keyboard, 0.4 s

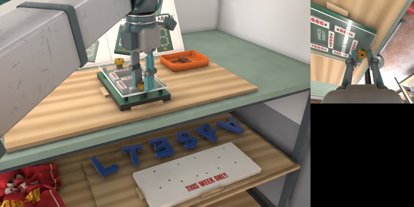R -32 280 611, 0 100 0, 75 0 -67, 26. Base. Camera 347, -1 48 88, 100 1 0

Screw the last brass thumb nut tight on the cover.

> e33 x5
